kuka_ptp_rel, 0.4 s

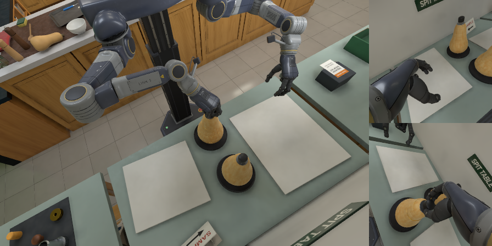R joints 31 96 -94 117 62 -61 60, 415 -1 244, 0 0 -100, 81 58 0, 25, tips 15 27 124, 24 66 126, 6 67 125, -10 42 56, -22 41 51. L joints 91 70 -85 105 90 -61 5, 440 309 218, -7 -35 -93, -98 18 0, 70, tips 15 -5 124, 24 -89 125, 6 -89 125, -10 -40 66, -21 -39 60. Torso joints 633. Base. Camera 757 -199 866, -48 11 -87, 45 88 -14

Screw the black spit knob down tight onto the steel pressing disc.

R: PTP_REL {A1 -17.07, A2 -1.62, A3 -0.05, A4 -4.70, A5 -3.38, A6 -31.57, A7 43.58}
R: GRIP(9.6)
R: SET_thumb({thumb_x -0.9, thumb_y -4.3, thumb_z 2.0})
R: SET_index({index_x 0.9, index_y 2.2, index_z 1.7})
R: SET_middle({middle_x 0.8, middle_y 1.8, middle_z 0.9})
L: PTP_REL {A1 0.15, A2 -0.35, A3 -0.41, A4 -0.01, A5 -0.33, A6 0.28, A7 -0.21}
L: GRIP(69.6)
SET_torso({t1 3.2})
